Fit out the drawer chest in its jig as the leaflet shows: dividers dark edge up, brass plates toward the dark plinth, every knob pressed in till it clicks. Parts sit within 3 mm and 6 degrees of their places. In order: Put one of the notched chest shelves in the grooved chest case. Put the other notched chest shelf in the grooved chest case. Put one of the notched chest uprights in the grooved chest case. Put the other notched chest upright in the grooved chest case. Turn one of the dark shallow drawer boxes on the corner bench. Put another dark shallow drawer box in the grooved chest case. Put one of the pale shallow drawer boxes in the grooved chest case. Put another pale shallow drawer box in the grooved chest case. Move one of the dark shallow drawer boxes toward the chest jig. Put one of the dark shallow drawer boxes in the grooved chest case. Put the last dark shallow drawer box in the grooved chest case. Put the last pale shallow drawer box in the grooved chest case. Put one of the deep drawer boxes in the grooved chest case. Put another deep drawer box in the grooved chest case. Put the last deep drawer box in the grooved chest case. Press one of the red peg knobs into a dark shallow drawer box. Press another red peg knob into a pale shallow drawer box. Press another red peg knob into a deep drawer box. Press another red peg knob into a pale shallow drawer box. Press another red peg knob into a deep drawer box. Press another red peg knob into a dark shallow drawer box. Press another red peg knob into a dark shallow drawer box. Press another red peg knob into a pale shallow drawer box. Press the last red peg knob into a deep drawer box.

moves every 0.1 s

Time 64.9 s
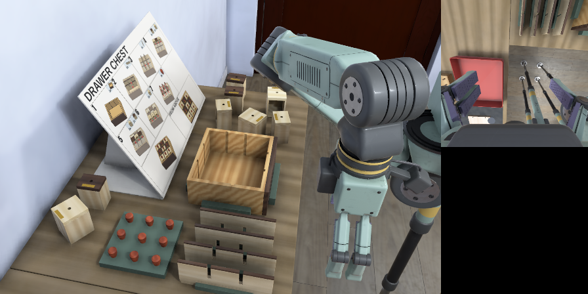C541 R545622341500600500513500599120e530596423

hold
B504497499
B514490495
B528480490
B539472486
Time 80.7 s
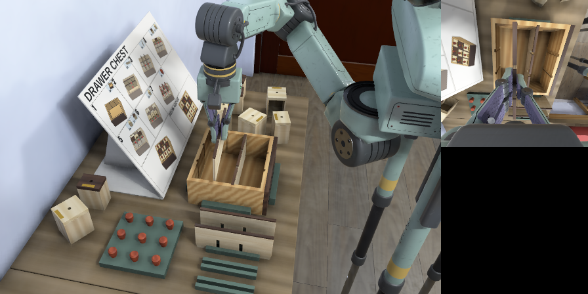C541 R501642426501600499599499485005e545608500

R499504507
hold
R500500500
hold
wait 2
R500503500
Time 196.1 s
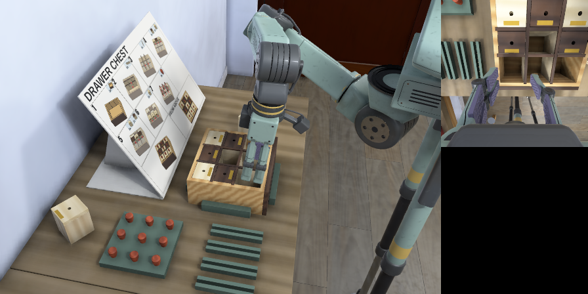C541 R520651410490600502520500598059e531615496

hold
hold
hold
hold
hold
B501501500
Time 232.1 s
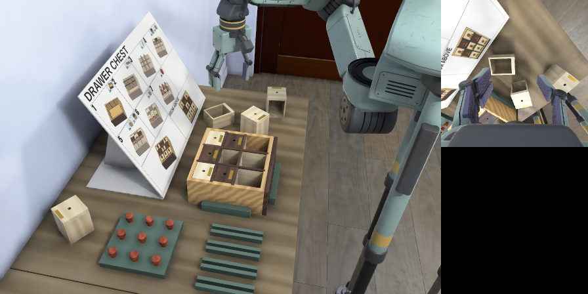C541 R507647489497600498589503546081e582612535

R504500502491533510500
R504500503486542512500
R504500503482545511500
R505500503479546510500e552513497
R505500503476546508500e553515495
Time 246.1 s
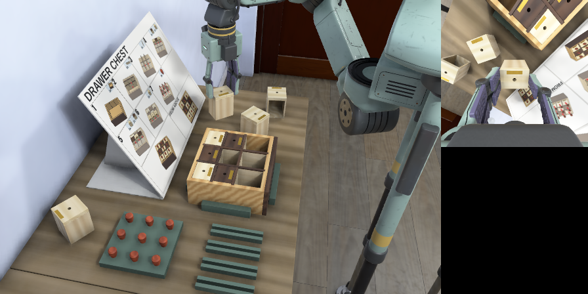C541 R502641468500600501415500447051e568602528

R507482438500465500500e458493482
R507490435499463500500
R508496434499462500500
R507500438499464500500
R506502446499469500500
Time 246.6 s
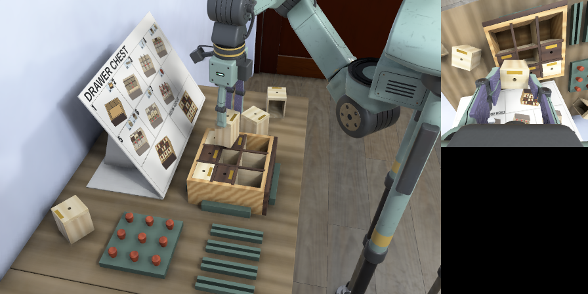C541 R506637435500600501464501407051e545599516

R504504463499479500500
R502506478499487500500
R501505491
hold
R500500500500500500500
hold
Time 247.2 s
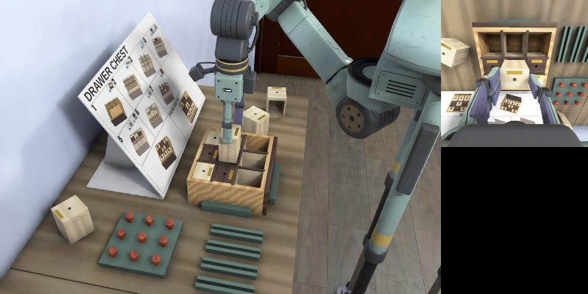C541 R507639427500600500480500402051e537599510

hold
R499503500
R499505500
R500505500
R500504500
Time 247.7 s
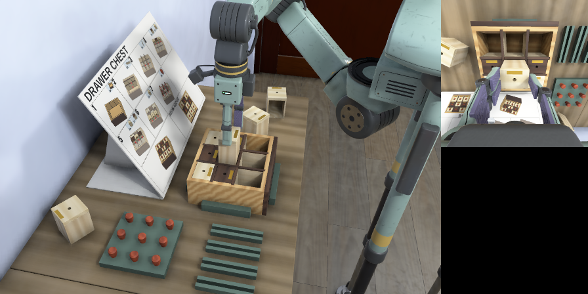C541 R506641427500600500480500402051e536600510

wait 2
R500500500
hold
R500502500
R500509500
R500518500e496511504
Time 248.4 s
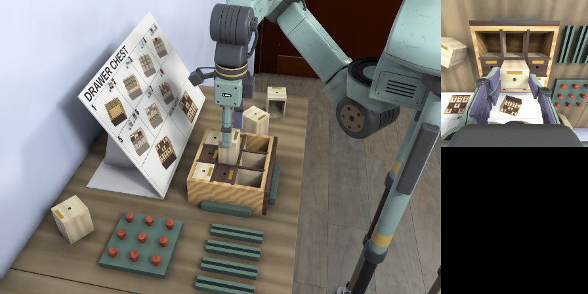C541 R506643427500600500480500402051e536600510

R500526501e495514505
R500530500
R500525500
R500517500
R500509500
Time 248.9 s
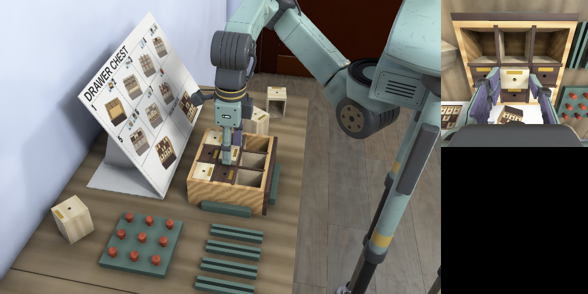C541 R506655427500600500480500402051e534606512

hold
R500500500
hold
R500500500500500500514
R500500500500500500508
hold
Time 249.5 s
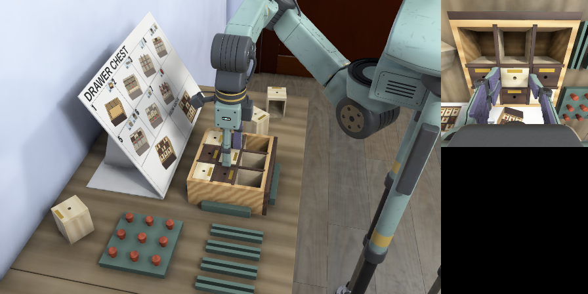C541 R506656427500600500480500402056e534606512

hold
R500499501500499500500
R502495506500496500500
R505492513500491500510
R511493525500483500500
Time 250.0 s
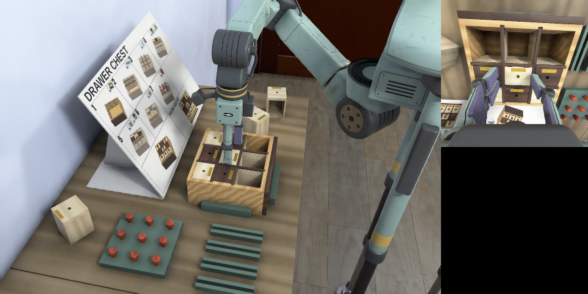C541 R507654429500600500487500401059e536607514

R515496536500476500500
R518498547500470500500e532527534
R520500551500466500500e547517534
R522500553501464500500e560507532
R521500552501465499500e564502526
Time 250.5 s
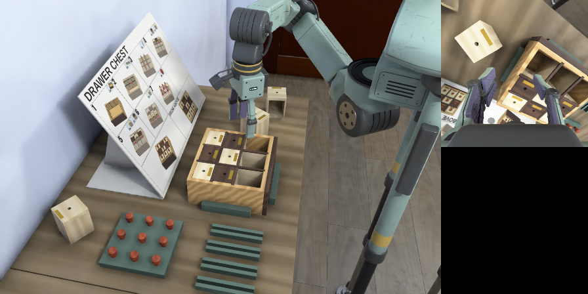C541 R516653452499600499539499408069e556617531

R519500547501469499500e559502519
R515500538501475500500e549501512
R511500527501482500500e535500506
R507500516501489499500e520500503
R503500508501494499500e509499501
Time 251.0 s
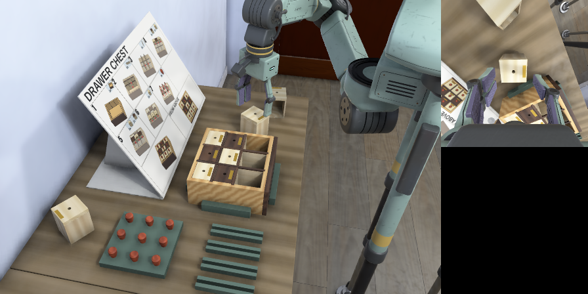C541 R524653470500600500572500431069e578618537

hold
hold
hold
R500507499e507494499
R500514499e513489498
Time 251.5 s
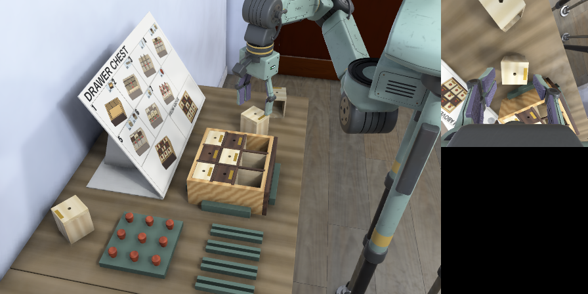C541 R524654470500600500573500432069e580617537

R500516500e511493499
R500512500
R500507500
hold
hold
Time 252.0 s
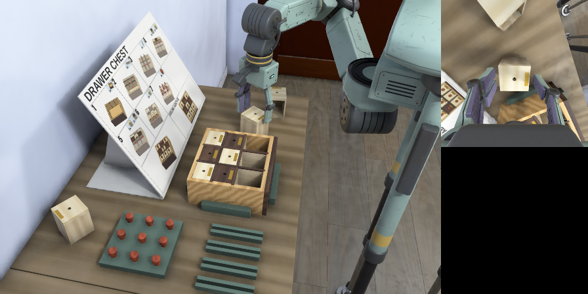C541 R524659470500600500573500432069e582616537

R500500500500500500476
hold
hold
hold
hold
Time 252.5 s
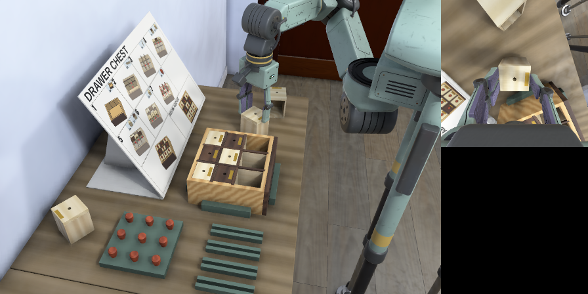C541 R524659470500600500573500432055e582616537

hold
hold
hold
R500498500
R500489500
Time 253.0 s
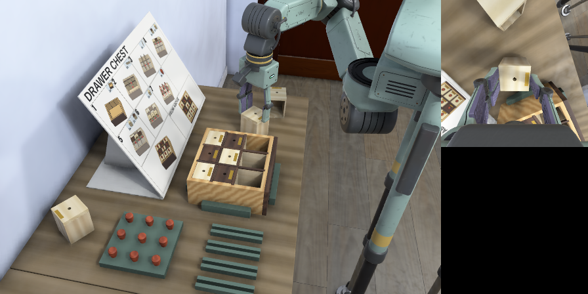C541 R524659470500600500573500432055e582616537

R500478500
R500475500
R500480500
R500488500
hold
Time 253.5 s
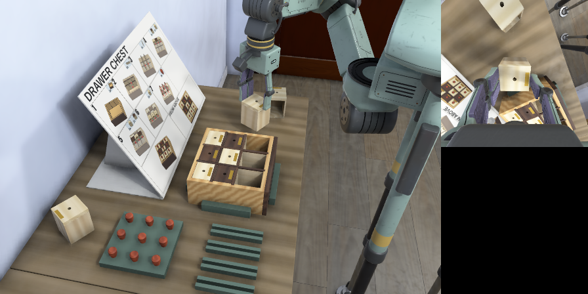C541 R524649470500600500573500432055e582612535

hold
hold
hold
R500494494499497500500
R499487487499494500500
R499479476500489500500
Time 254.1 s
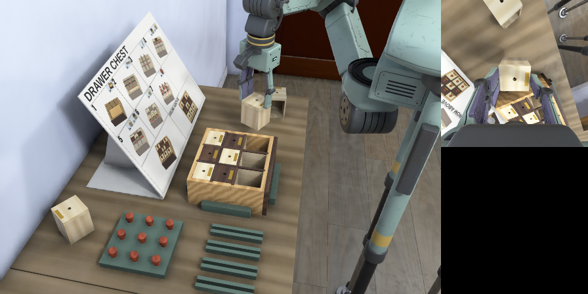C541 R524646467500600499577500437055e580610534

R499474467501484500500
R498477458500479500500
R498484451499475500500
R498494453499476500500
R499500460500480500500
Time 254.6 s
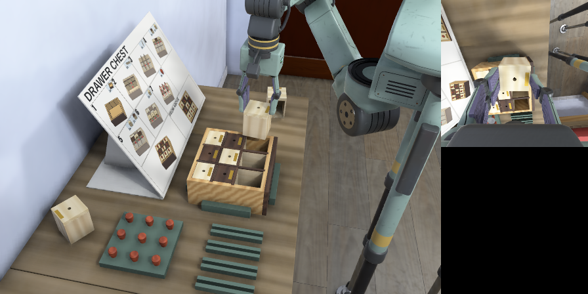C541 R523637444500600500596500471055e560601525

R499504474499487500500
R499506485499493500500
R499504494499497500500
R500502498
hold
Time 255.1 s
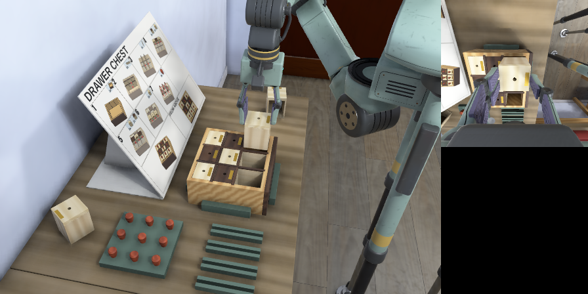C541 R523639438500600500598500481055e552600521

hold
R500502500
R500505500
R500506500
R500505500
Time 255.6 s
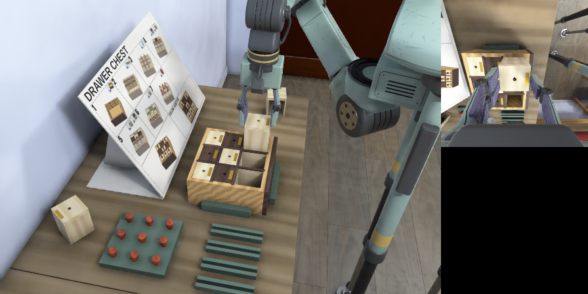C541 R523641438500600500598500481055e552601521

hold
R500501500
hold
hold
R500509500
R500519500
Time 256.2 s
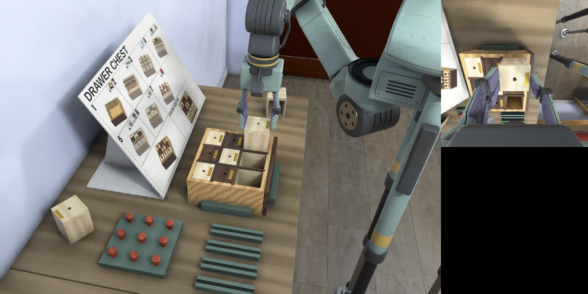C541 R523644438500600500598500481055e552601522

R500526501500500501500e496513505
R500529500e487524506
R500524500e487522505
R500518500e493513503
R500509500
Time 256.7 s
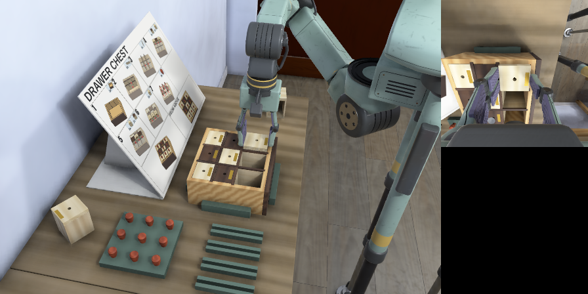C541 R523656438500600500598500481055e548610524

hold
R500500500
hold
R500500500500500500515
R500501500500500500508
hold
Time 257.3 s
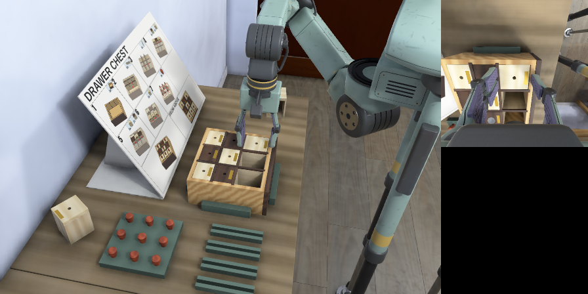C541 R523656438500600500598500481063e548610524

R500500500
R500499501
R503495509
R506491520500499500500
R512492537500498500500
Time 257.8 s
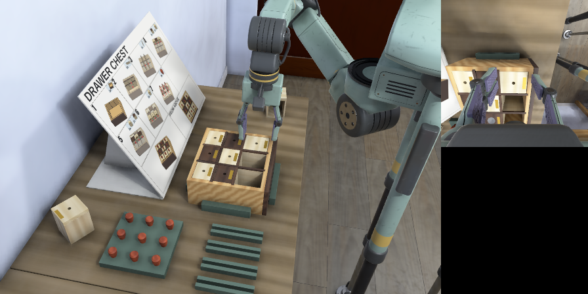C541 R525654444499600499598501482063e552612527

R516496551500497500505e556518528
R518499559500496500500e578510525
R519500561501496499500e591499515
R520500563501496499500e597494503
R520499561501496499497e588497495
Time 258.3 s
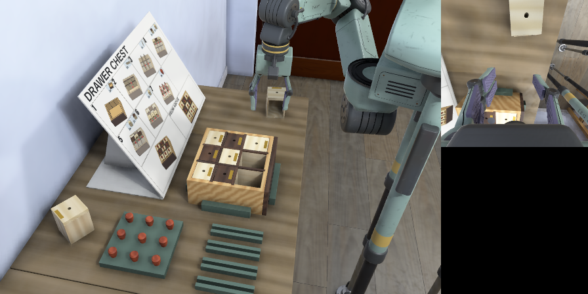C541 R534653475500600499599500488068e591617537

R519499560501497500500e579498488
R517500554501497500500e564496483
R513500540e542498486
R508500526501498499500e525495489
R503500513
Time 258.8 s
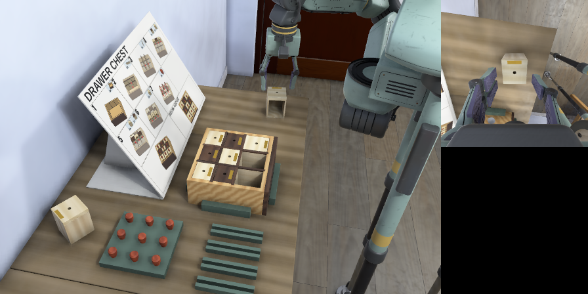C541 R541653496500600499600500493065e620617531

hold
hold
hold
hold
R500507499
R500514499
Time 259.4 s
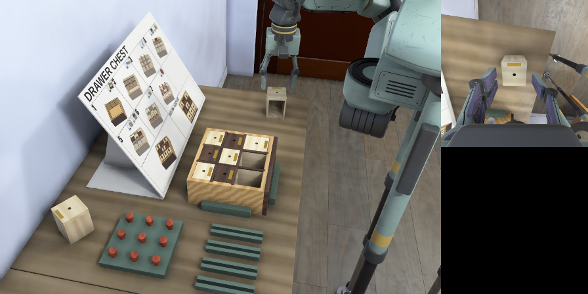C541 R541654496500600500600500493065e621616531

R500516499
R499512500
R500507499500499501500
R500503500
hold
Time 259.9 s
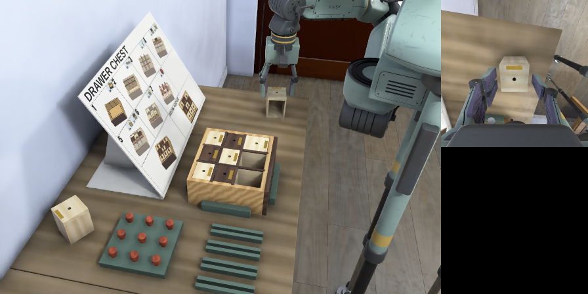C541 R541659496499600500600500494065e621619532

R500500500500500500476
hold
hold
hold
hold
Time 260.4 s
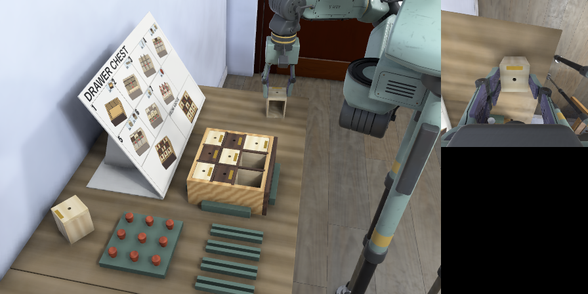C541 R541659496499600500600501494051e621619532

hold
hold
hold
R500498500
R500489500
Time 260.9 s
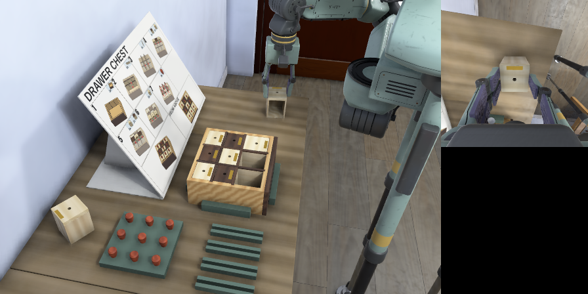C541 R541659496499600500600500494051e621619532

R500479500
R500475500
R500479500
R500488500
hold
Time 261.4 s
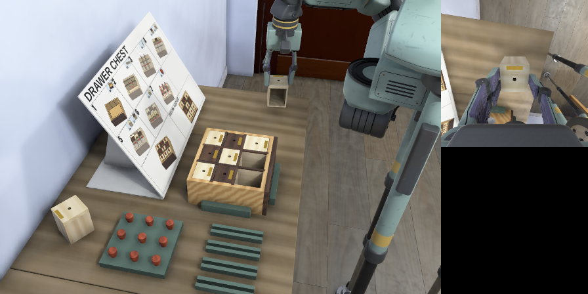C541 R541649496499600500600501494051e620615530

hold
hold
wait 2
Re496505503
Re490515509
Re486519511
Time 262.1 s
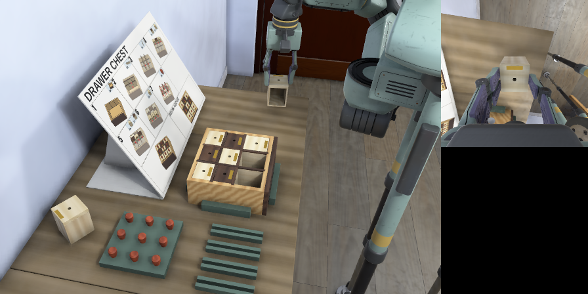C541 R540649496499600499600501494051e619618532

R498499496500503500500
R496496488500509499500
R493492476500516499500e494468491
R490489464500524500500e487461488
R487486454500531501500e474463491
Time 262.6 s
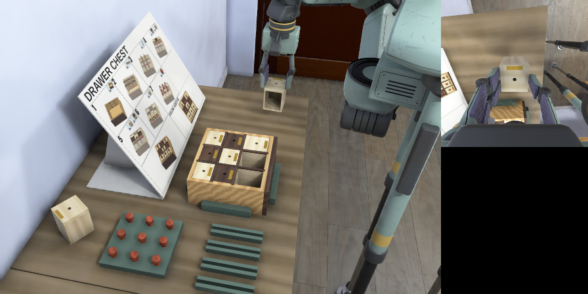C541 R537646485500600500594500467051e613609531

R485483448500535501500e457472497
R483483445499538500500e445476498
R483485445499538500500e442479494
R483487443499538501500e441479489
R483491442499539501500e441479483
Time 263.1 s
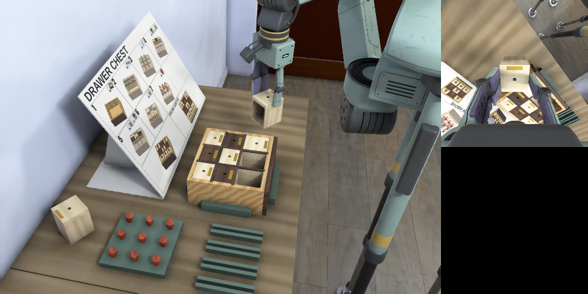C541 R529638456499600501553501415051e587595527

R483495441499540501500e436483480
R483498442499540501500e429493478
R484500445499537501500e428500476
R486502452499532500500e438504474
R489503463499525501500e455504478
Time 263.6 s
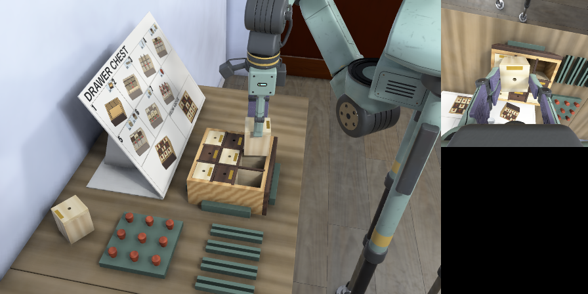C541 R521638428500600502491502400051e553590514

R493505477499516501500e473504486
R497505489499508501500e488503495
hold
R499501499
hold
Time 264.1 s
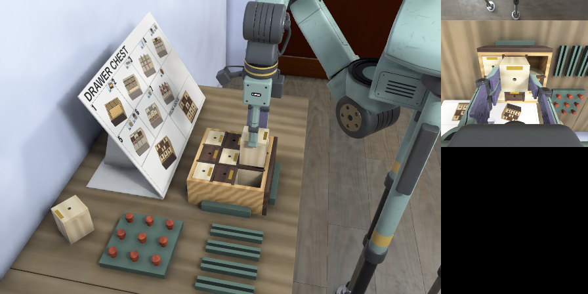C541 R520639424499600501480501402051e545591510

hold
hold
R500504501500500499500e495505502
R500508501e492510503
Re494508502
R500502500
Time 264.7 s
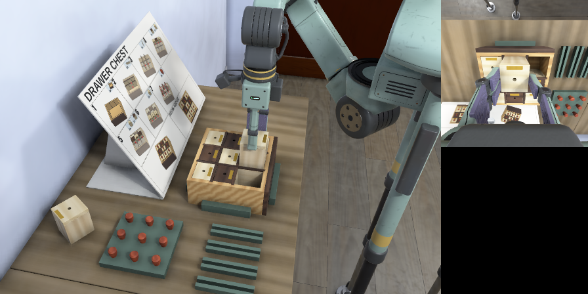C541 R520642424500600501480501402051e543594510

hold
hold
R500509500e491511503
R500519500e482523505
R500527500e475533505
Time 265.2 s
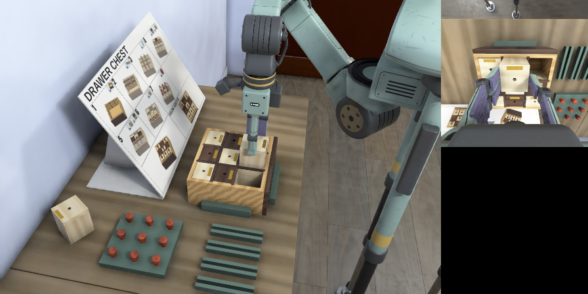C541 R520647424500600501480501402051e539598511

R500529500e480530505
R500525500e488519503
R500518500
R500509500
hold
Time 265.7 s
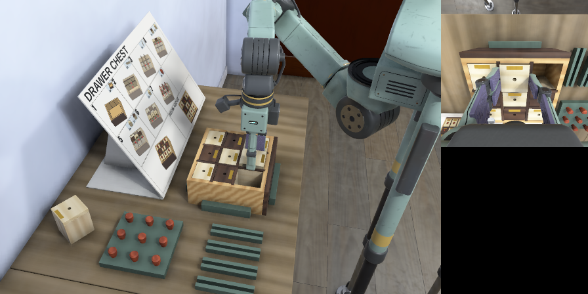C541 R520656424500600501480501402051e533607512

hold
R500500500500500500514
R500500500500500500508
hold
hold
